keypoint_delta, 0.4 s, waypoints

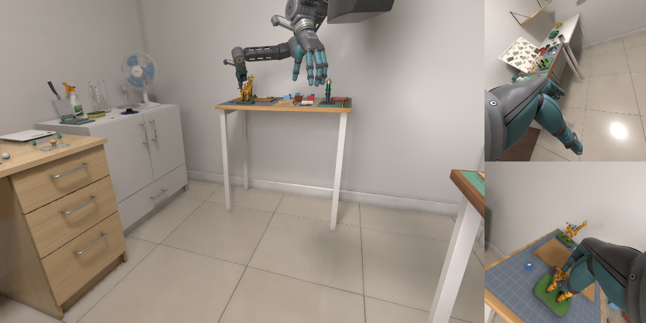R -14 124 1769, 1 99 15, 19 -15 97, 11, tips 15 28 125, 16 65 125, 6 44 74, -10 40 66. L 182 46 822, -7 100 4, -26 -6 96, 96, tips 15 12 123, 21 -106 124, 4 -106 125, -13 -107 122. Base. Camera 1063, -1 34 94, 100 3 0

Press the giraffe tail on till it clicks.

R507515497500501493502501501t500500500i500500500m500500500r500500500 L501500499500500499500500499 B500500500
